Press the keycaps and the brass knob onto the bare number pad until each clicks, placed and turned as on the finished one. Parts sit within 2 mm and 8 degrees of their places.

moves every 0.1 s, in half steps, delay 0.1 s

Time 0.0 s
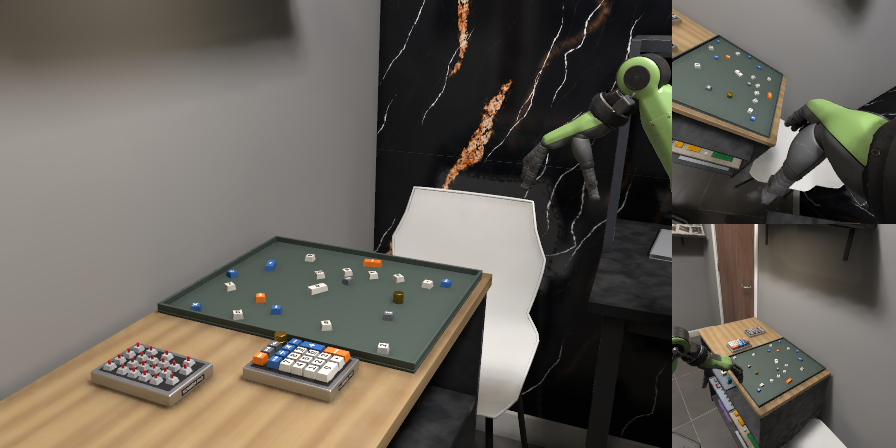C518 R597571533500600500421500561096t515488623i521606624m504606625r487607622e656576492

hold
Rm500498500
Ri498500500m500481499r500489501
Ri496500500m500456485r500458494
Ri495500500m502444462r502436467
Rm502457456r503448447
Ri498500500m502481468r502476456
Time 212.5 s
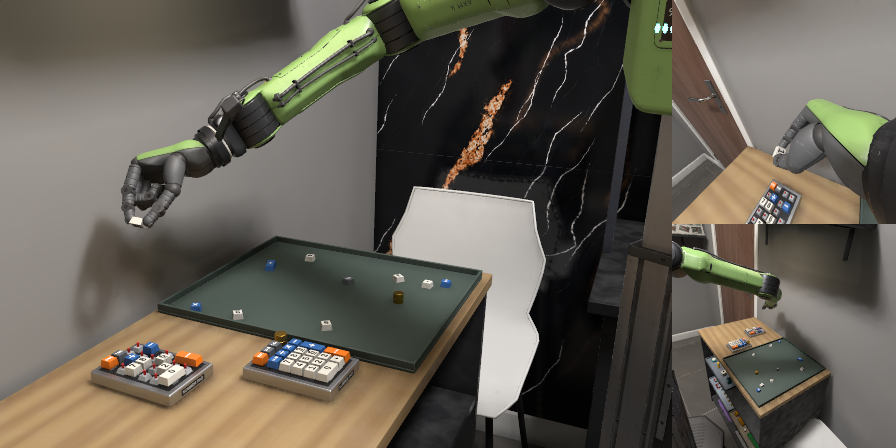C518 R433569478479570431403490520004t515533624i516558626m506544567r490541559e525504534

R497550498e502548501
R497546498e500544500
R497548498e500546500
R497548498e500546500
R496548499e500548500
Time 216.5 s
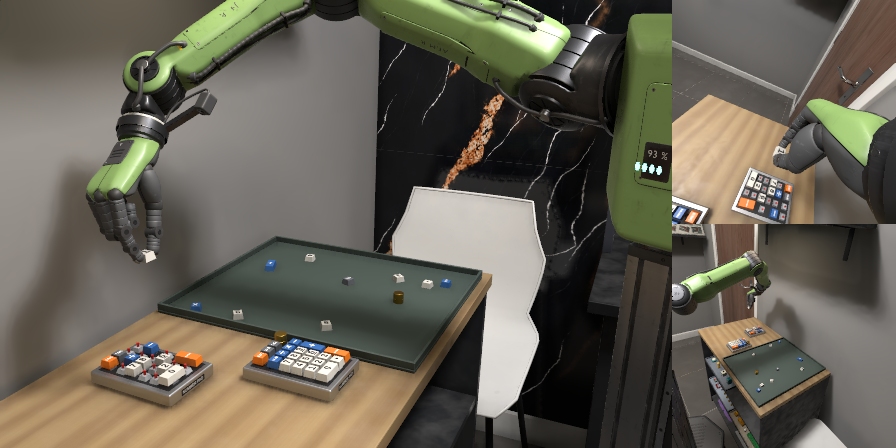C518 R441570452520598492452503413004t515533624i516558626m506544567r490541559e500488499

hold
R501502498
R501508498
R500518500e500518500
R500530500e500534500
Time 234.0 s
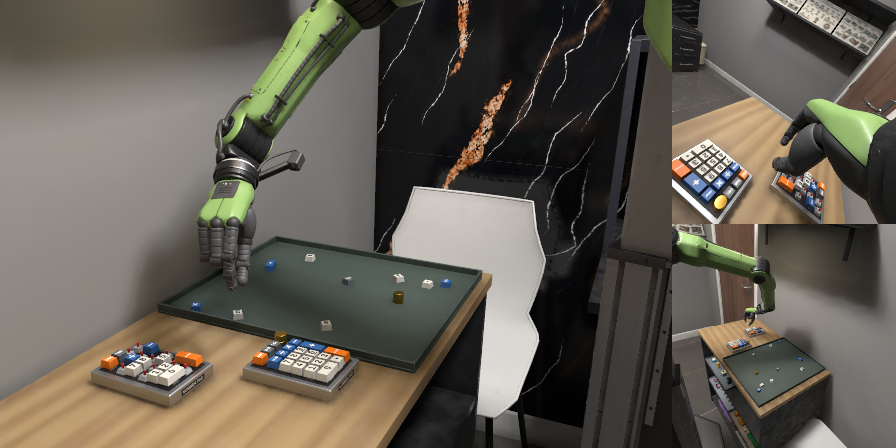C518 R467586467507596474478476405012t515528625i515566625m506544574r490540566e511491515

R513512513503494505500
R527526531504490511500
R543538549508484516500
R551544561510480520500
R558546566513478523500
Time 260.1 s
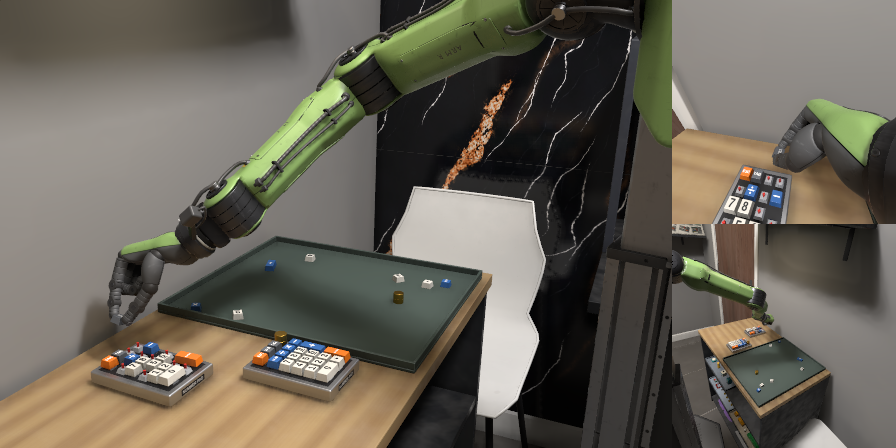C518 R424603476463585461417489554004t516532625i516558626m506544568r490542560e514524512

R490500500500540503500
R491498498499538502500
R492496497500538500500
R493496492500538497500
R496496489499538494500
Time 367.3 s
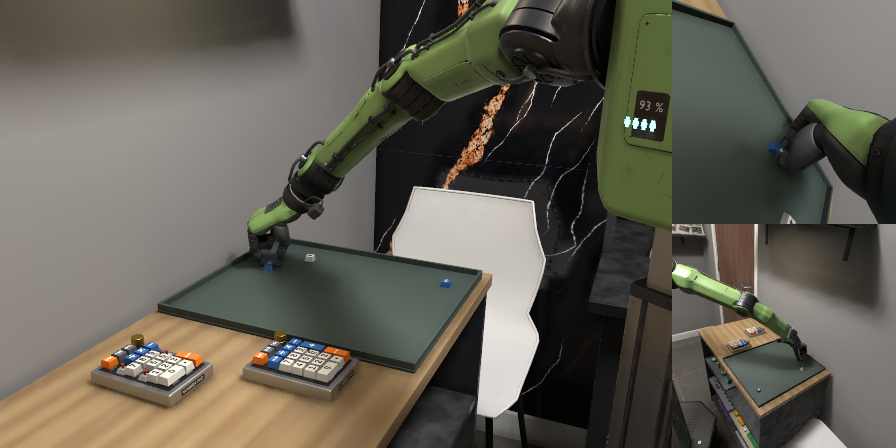C518 R469617565502597526400499509003t515535624i515560626m507543571r490540562e532525512

hold
Rt500506498m500500497r500501498
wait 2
R502498501
R502484501e500484500
R500470500i501493498e500468500
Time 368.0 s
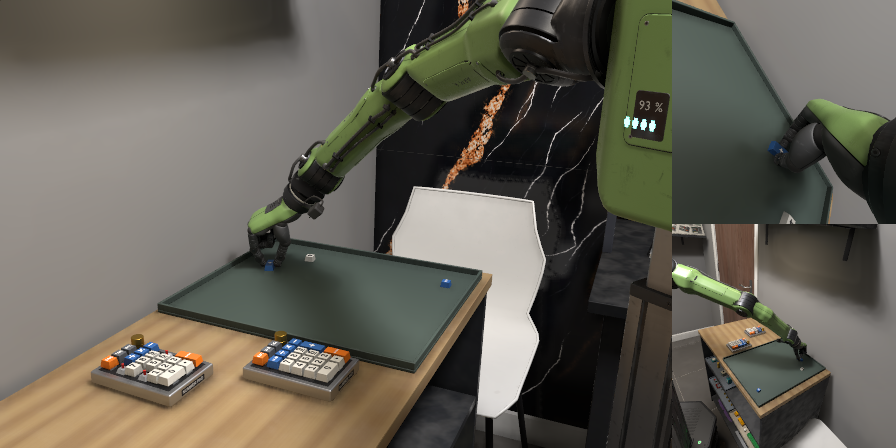C518 R469617565502597525400500509003t515534624i516560626m507544566r490541559e532525512

R500464497t501505499i501494499m500500501r500500501e500462500
R502474497e500474500
hold
R500500500t501506498
hold
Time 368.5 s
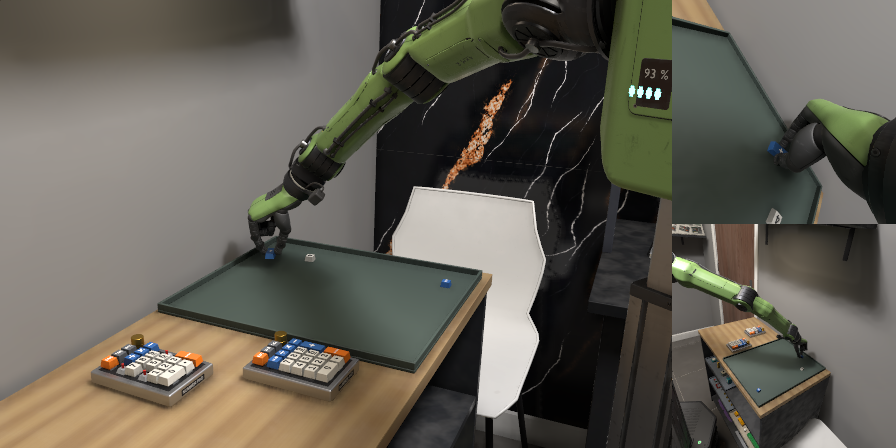C518 R470611565502597526400500509003t515534625i516560626m507544567r490541560e532518512

hold
hold
R500496503501508498500
R499492507503518500500
R497492508504528501500
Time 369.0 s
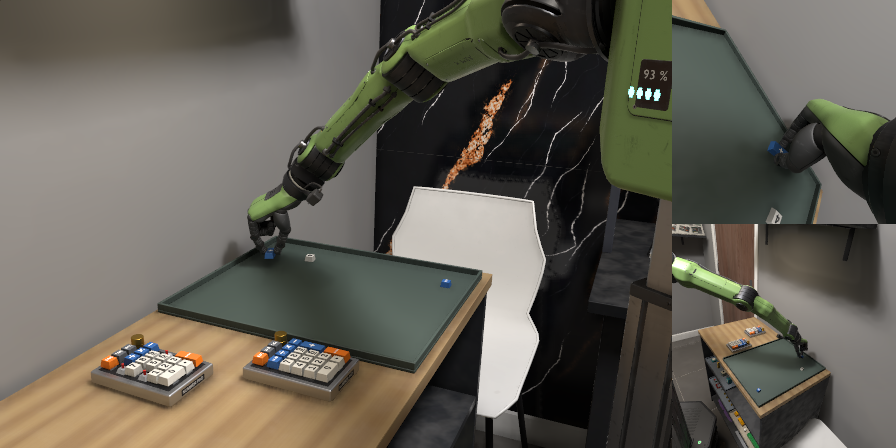C518 R469610565503596526401500513003t515534624i516560626m507544567r490541560e532518512

R495492506506534505500
R493494499507534508500
R489496491507534513500
R484498485508532519500
R480498480508530522500
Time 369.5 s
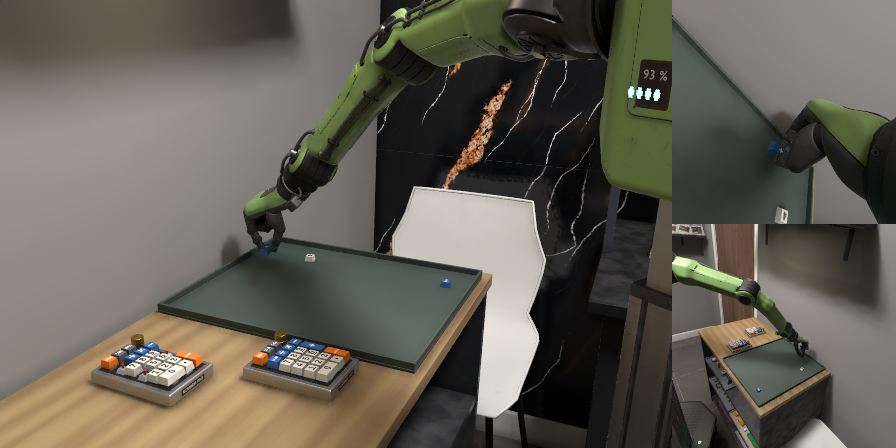C518 R467609565504595530409490541003t515534624i516560626m507544567r490541560e528511513

R478498473506528525500t501506499i501493498
R475498467506526525500t501507499
R471498462506526528500
R468496460505526527500t501506499
R467496454503528525500i501494498
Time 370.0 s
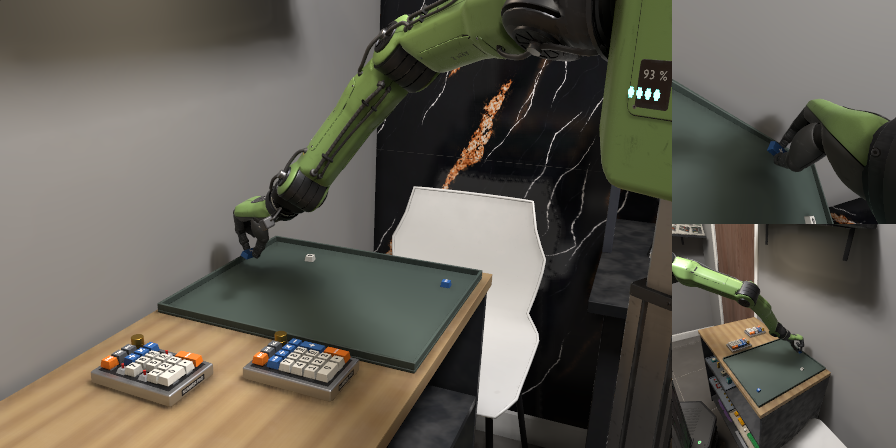C518 R460608558490593536427468561003t515534625i516560626m507544567r490541560e528514512

R467496451501530524500
R466498446498530522500
R464498442497532520500
R465498437494532518500
R465498434492534514500t501507498
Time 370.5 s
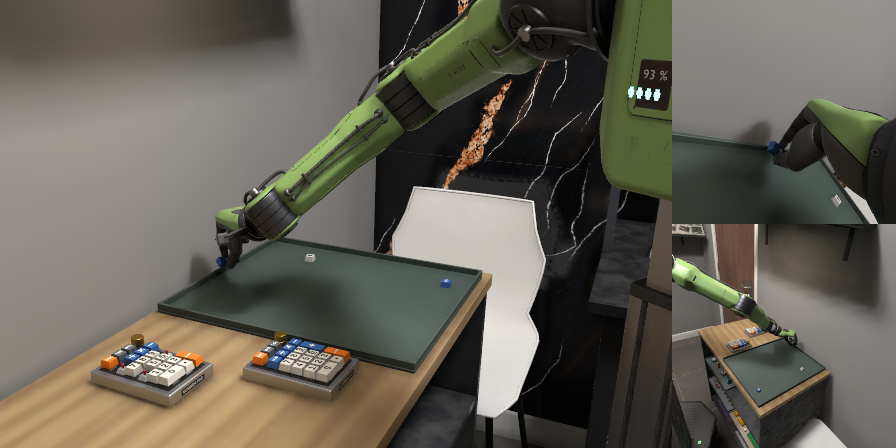C518 R451608544482590540455457578003t515534625i516560626m507544567r490541560e530528508

R465498432490534510500i501493498
R466498427487534507500
R468494424486534504500m500500499r500500499
R469490420484534500500
R470486415482534496500t500506498i500494498m499500500r500501500
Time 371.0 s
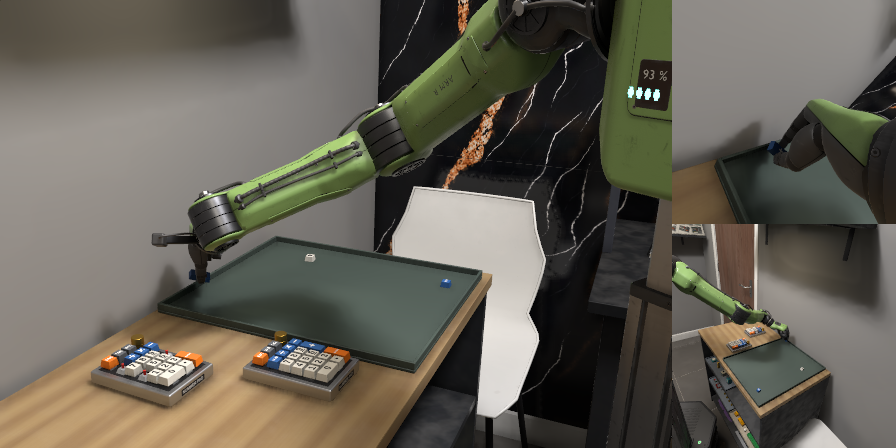C518 R442607524487593534486464592003t515534625i516560626m507544567r490541559e522543495

R474482413481532495500r500500501
R478480409479530491500t501506498m500500501
R482480407477528490500
R484480406476528489500
R489482407477526487500
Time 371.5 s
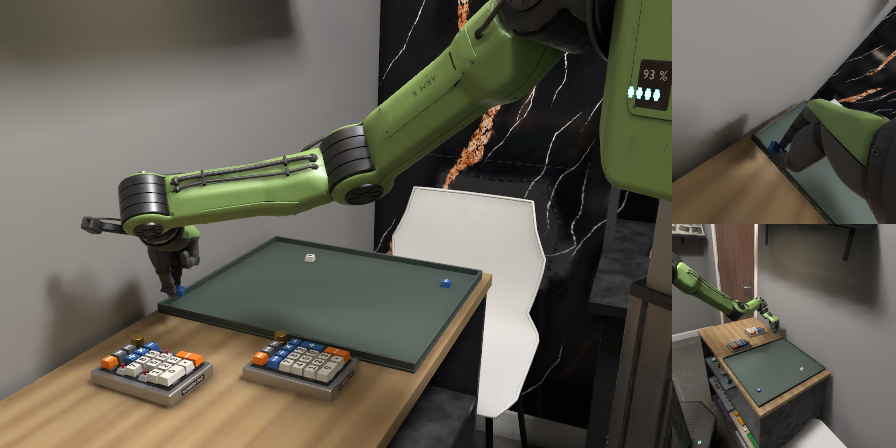C518 R437602500501599517511483598003t516534625i515560626m507544568r490541560e508548477

R493488408477526484500
R498496412478526483500
R509512418481526482500
R518528425484526482500
R521532440488522483500
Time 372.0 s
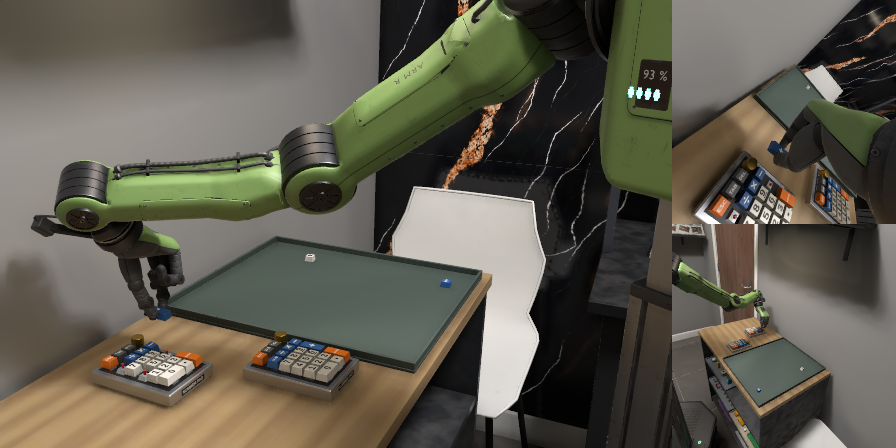C518 R437602476517598495534499594003t516534625i515560626m507544568r490541560e495546459

R519528459493516487500
R513522480498510493500
R505516494498504499500
R500508500
hold
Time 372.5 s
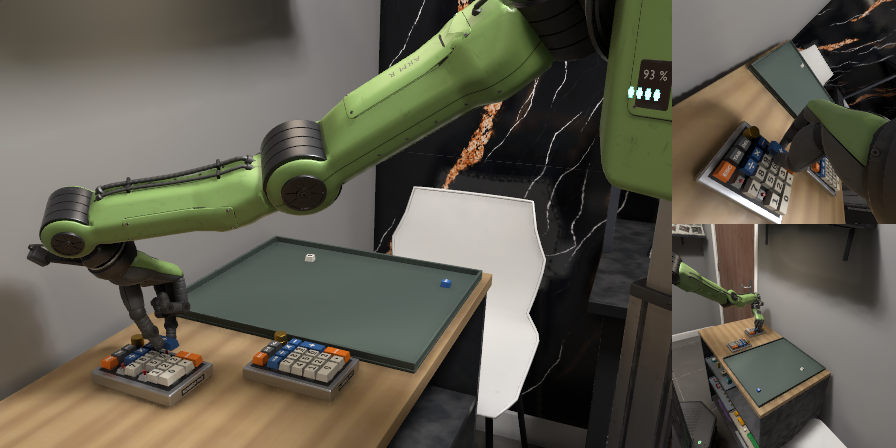C518 R441608468524596488543500590003t516534625i515560626m507544568r490541560e490543450

hold
hold
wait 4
R502500501502496501500
R503502500502494501500
R503504500
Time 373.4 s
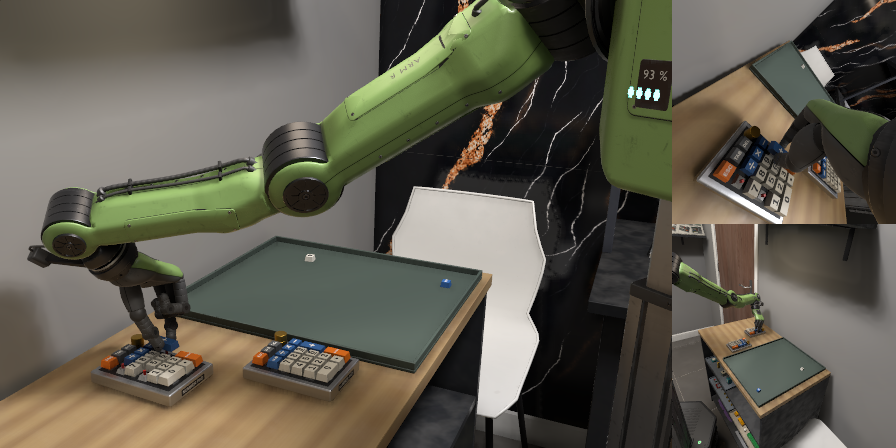C518 R441609468524597489542500591003t516534625i515560626m507544568r490541560e491544450

R503504500t500506499
hold
R500502500
hold
hold
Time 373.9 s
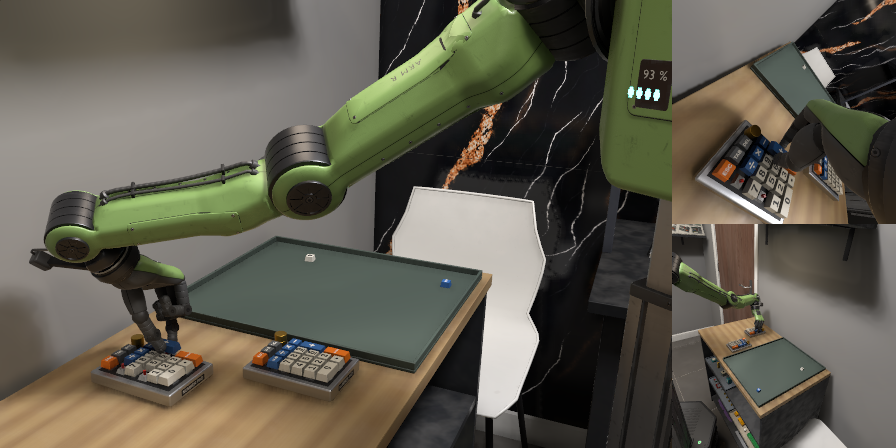C518 R441610468524597489541500591003t515534625i515560626m507544568r490541560e492545450

R500500497500502500500
R500500497500504500500
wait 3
Rt500503499i500497499
Rt500499500i500499500
Rt500498500i500501500
Rt500497500i500503500
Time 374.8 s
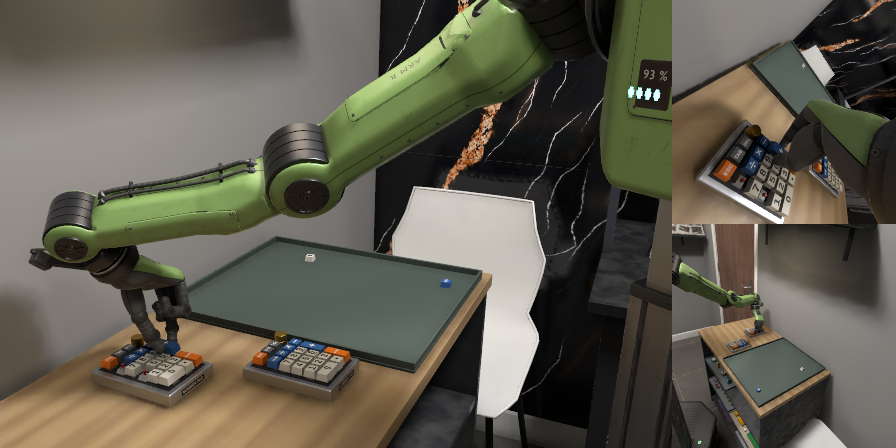C518 R441610468523597489543500591004t515533625i515560626m507544568r490541560e491544450

Rt500497500i499504500
Rt500496500i499505500m500500502r500500502
Ri499503500r500499504
Rt500499499i500501499m500501503r500499504
Rm500500502r500499504
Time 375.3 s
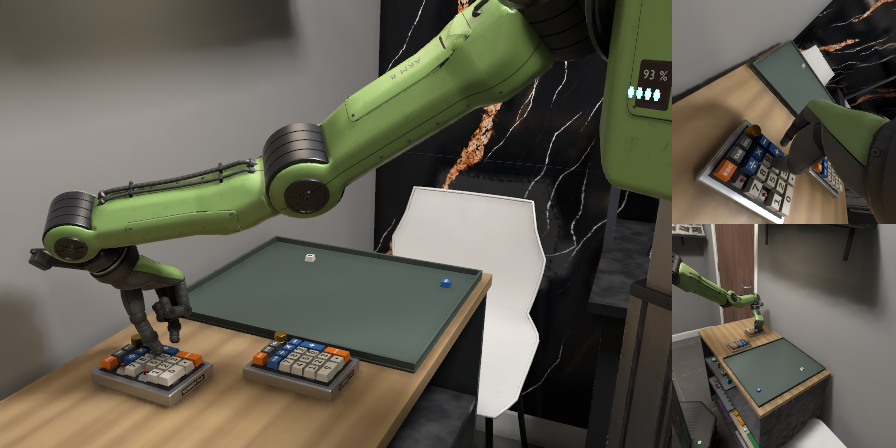C518 R441610468523597489543500591011t515528625i515565626m507544569r490541562e491544450

Rm499500502
Rm499500502
Rm500500502
R500496500m500500502
R500492500
R500492500m500500501
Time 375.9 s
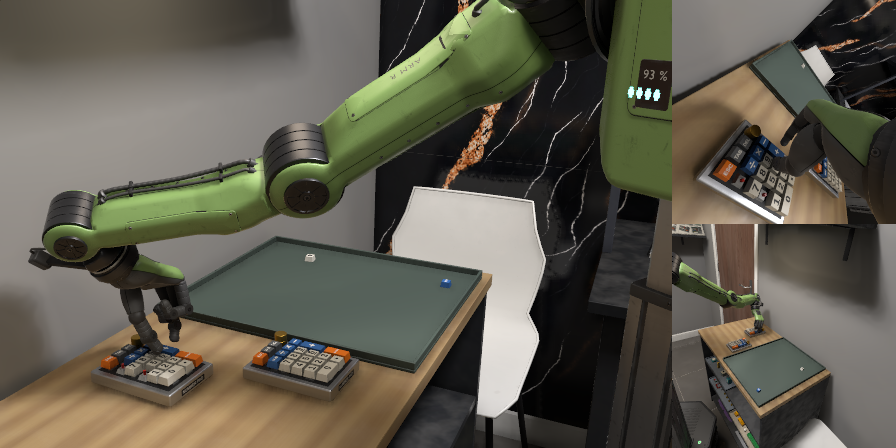C518 R441609468523597489542500591011t515529624i515565625m506544573r490540566e491544450

Rm500500501
hold
hold
R497500495491498493500
R491498488481494488500
R490498484479490491500
